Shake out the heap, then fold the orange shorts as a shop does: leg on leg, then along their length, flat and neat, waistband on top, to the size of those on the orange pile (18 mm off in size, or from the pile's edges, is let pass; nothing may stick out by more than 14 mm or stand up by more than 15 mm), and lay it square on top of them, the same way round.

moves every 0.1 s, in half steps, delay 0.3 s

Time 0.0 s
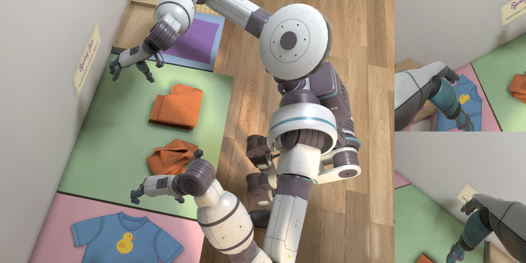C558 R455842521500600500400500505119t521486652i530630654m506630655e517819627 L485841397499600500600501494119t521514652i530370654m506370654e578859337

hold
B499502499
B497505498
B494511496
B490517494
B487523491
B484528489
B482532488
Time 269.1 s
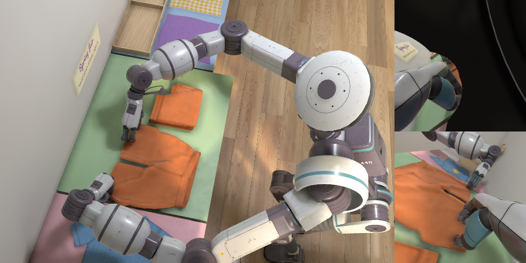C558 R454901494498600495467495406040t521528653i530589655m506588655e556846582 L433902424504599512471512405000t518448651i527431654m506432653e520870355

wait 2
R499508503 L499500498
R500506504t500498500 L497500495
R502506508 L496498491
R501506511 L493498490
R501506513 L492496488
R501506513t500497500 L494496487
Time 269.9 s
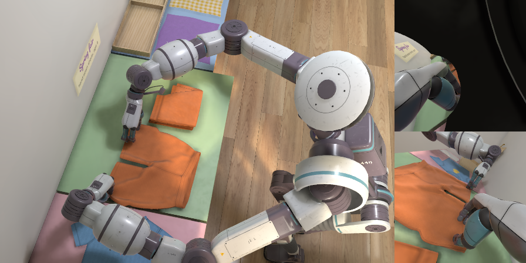C558 R454900494498600495467495406039t522528654i530589655m506588655e556845582 L433902424504599512471512405000t518448651i526431654m506432653e520870355

R503506512 L494496487
R502506510 L494496487
R502506510t500496500 L494496487
R501504511 L494496487
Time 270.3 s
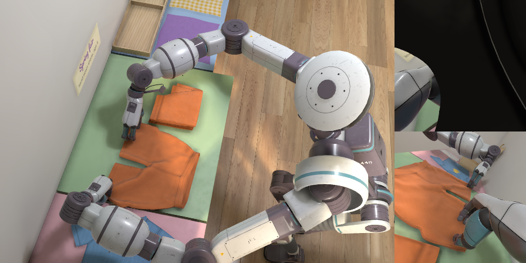C558 R454901496498600495467495406039t522529653i530589655m506588655e557846583 L432901422504599512471512405000t518448651i526431654m506432653e519869355

R501504511t499496501 L493498490
L495498494
R500504504 L498500496
L499500498
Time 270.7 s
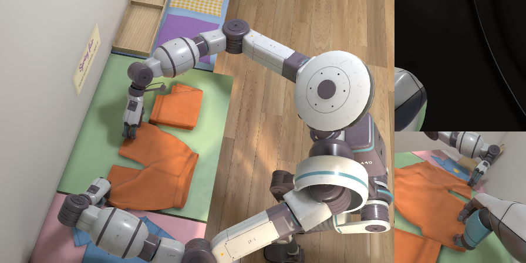C558 R455901498498600495467495406040t522528653i530589655m506588655e558846584 L431900419504599512471512405000t518448651i526431654m506432653e519868355

hold
hold
hold
R501484502
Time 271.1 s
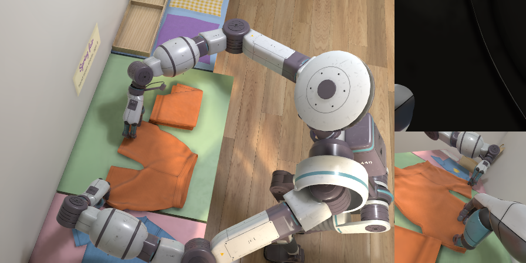C558 R455901499498600495467495406040t521528653i530589655m506588655e558846584 L430900418504599512471512405000t518448651i526431654m506432653e519867354

R500464500e500478504
R501454497500500500500t500499500
R502460495t500502500
R505472491504500498500
R506482489505500497500
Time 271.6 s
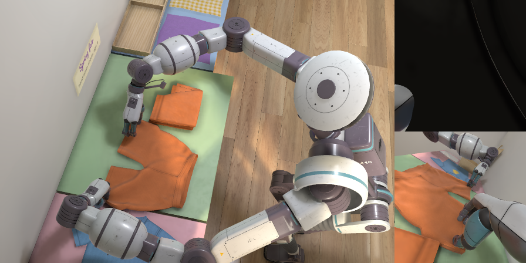C558 R455896499498600495467495406042t521525654i530589655m506588655e558844585 L430900418504599512471512405000t518448651i526431654m506432653e519867355

R508488483507500497500
R510488478507500497500
R514486469509500496500
R516486464509500496500
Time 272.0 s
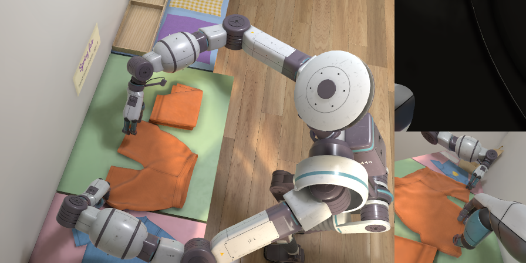C558 R456891497499600497467497406041t521527654i530589655m506588655e557840585 L430900418504599512471512405000t518448651i526431654m506432653e519867355

R519486456510500498500e482474484
R522488452510498498500e481472482
R526488446509498496500e479476479
R528488441509500496500e477478475
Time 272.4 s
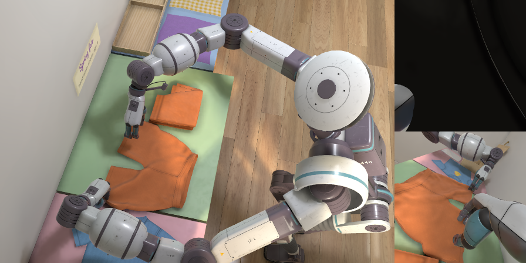C558 R459888491502600504467504406040t521527654i530589655m506588655e554837582 L430900418504599512471512405000t518448651i526431654m506432653e519867355

R530490436509500496500e477478473
R532490430510500498500e475478470
R534490427510500498500e472478464
R537492423509498496500e470478459
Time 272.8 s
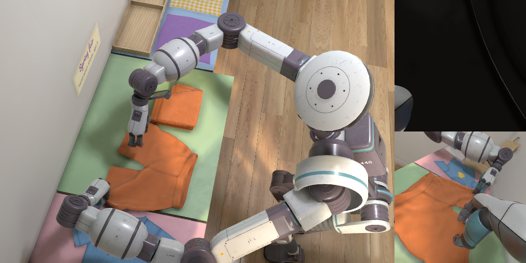C558 R465886480504599511467512406040t521527654i530589655m506588655e550832578 L430900418504599512471512405000t518448651i526431654m506432653e519867355

R538490421509498496500e468476455
R540494420509500496500e466478450
R538494421510500498500e467478447
R538494421510500498500e467478443
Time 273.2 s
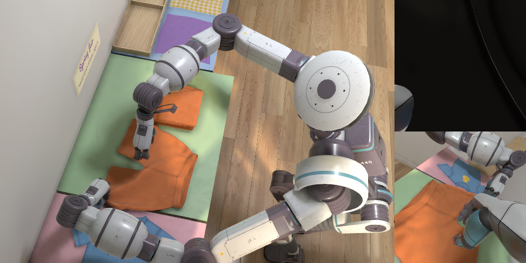C558 R471884468506598517468518407040t521527654i530589655m506588655e545827571 L430900418504599512471512405000t518448651i526431654m506432653e519867355

R539496422509498496500e468480440
R539496422509498496500e469482437
R538498425509500496500e472484440
R535498429509500496500e474484439
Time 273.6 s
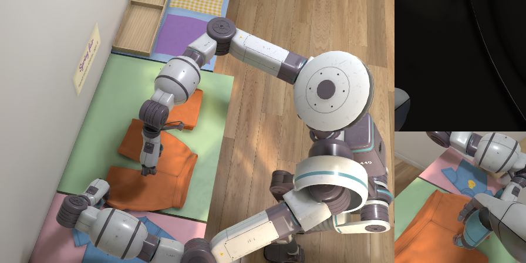C558 R480883450509596525469527409040t521527654i530589655m506588655e538823561 L430900418504599512471512405000t518448651i526431654m506432653e519867354

R534498436510500498500e478482442
R533498438508500498500e479482441
R531498444507500497500
R528500447507500497500
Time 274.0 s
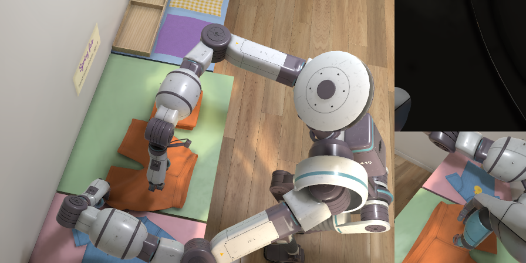C558 R488883435511594532470534411040t521527654i530589655m506588655e532819548 L430900418504599512471512405000t518448651i526431654m506432653e519867355

R525502453505498497500
R523508459504498498500
R522522466502500499500
R521536468e494510477
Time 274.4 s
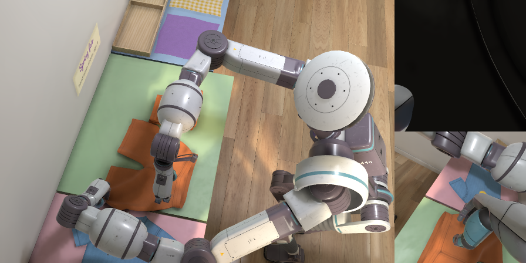C558 R494882424513592537471539413040t521527654i530589655m506588655e528816537 L430900418504599512471512405000t518448651i526431654m506432653e519867355

R518542472
R514540478
R509530487
R505520496
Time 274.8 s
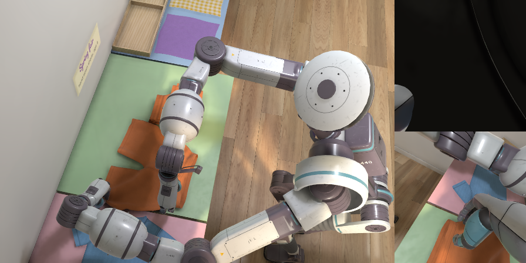C558 R498887417513591539471541413040t521527654i530589655m506588655e526817530 L430900418504599512471512405000t518448651i526431654m506432653e519867355

R500516500
R500518500
R500518500
R500518500
